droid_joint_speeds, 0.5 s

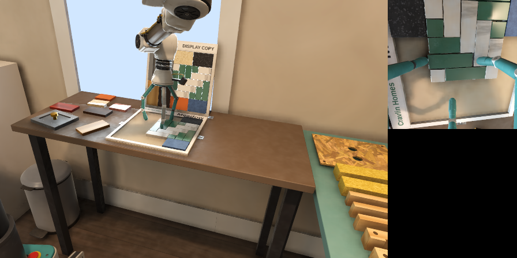R joints 48 80 -77 107 80 -69 -105, 388 -485 29, -11 7 -99, -68 72 12, 102, tips 0 -58 200, 50 29 199, -49 28 199. Torso joints 461. Base. Camera -523 -583 477, 88 -4 -47, -2 -100 5

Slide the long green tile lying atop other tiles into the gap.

[0.00, 0.01, 0.00, 0.02, 0.00, 0.00, 0.01, 0.42, 0.000, 0.000, 0.000, 0.000, 0.000, 0.000, 0.000, 0.000, 0.000, 0.000, 0.000, 0.000, 0.000]
